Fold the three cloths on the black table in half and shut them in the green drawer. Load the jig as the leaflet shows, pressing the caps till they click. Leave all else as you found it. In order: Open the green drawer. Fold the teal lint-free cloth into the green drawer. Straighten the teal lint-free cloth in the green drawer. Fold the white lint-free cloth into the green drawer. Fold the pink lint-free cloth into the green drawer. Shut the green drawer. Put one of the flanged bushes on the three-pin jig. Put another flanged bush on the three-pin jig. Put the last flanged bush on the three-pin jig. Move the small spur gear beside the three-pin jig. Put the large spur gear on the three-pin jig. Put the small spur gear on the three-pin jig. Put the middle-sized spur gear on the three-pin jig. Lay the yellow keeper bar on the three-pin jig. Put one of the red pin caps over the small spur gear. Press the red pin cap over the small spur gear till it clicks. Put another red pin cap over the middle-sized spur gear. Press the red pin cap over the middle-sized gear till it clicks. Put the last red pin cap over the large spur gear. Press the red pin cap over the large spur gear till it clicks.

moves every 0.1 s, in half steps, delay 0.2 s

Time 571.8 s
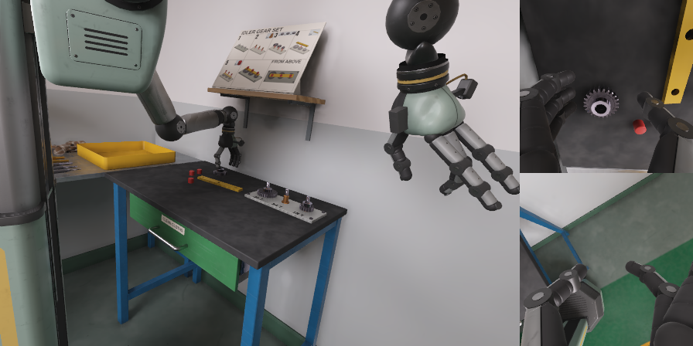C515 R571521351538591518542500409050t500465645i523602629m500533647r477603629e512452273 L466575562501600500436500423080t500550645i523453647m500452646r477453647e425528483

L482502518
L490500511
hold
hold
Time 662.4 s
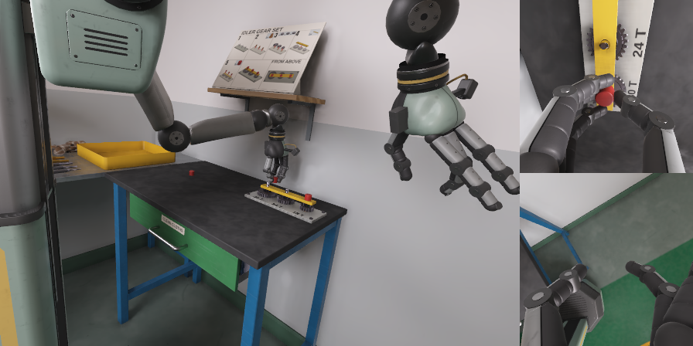C515 R571521351538591518542500409050t500465645i523602629m500533647r477603629e512452273 L522567494506600507434509426019t500517645i523500645m500480647r477496645e438531458

L534500477497498501500m500509497r500501500
L524500483497500501500
L514500489497498501500
hold
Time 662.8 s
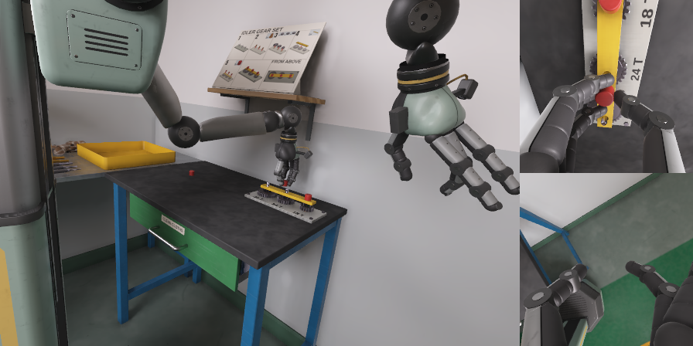C515 R571521351538591518542500409050t500465645i523602629m500533647r477603629e512452273 L531568488504600505435506424019t500517645i523500645m500480647r477496645e445527458

hold
hold
hold
hold
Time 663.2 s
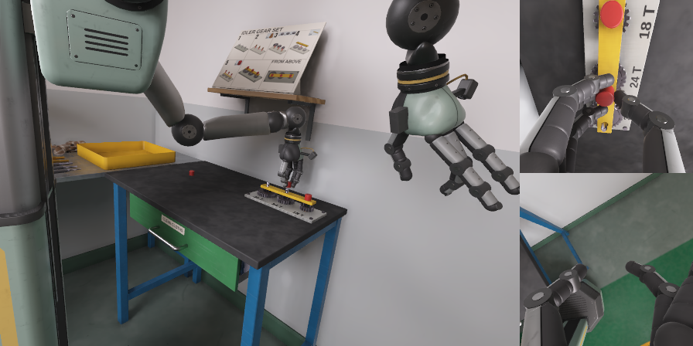C515 R571521351538591518542500409050t500465645i523602629m500533647r477603629e512452273 L534568487503600504436505423019t500517645i523500645m500481647r477496645e447526458

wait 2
L497500501
L498504499
L498506499
L497504501
L497504501
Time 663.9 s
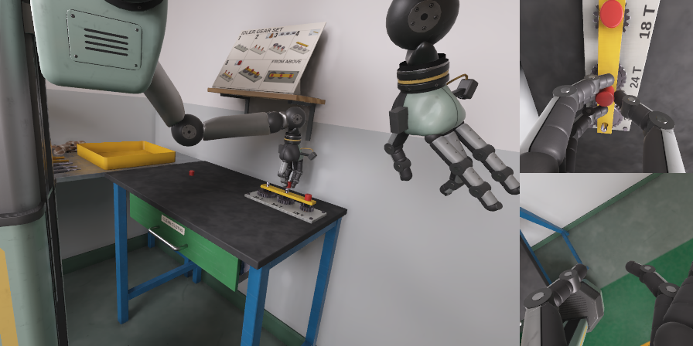C515 R571521351538591518542500409050t500465645i523602629m500533647r477603629e512452273 L534568487503600504436505423019t500517645i523500645m500481647r477496645e447526458

L497504501
L497504501
L497504501
L497504501
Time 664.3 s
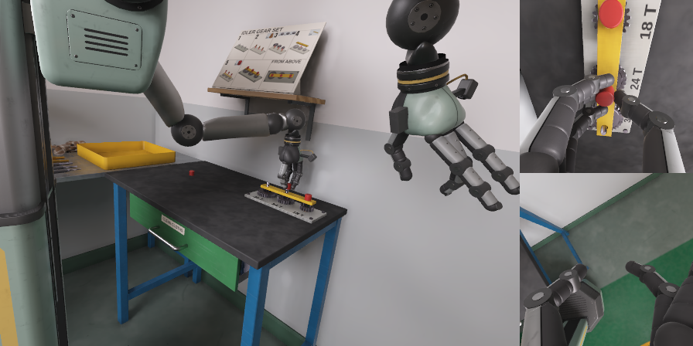C515 R571521351538591518542500409050t500465645i523602629m500533647r477603629e512452273 L534570487503600504436505423019t500517645i523500645m500481647r477496645e447526458

L497504501
L497504501
L497504501
L498504499
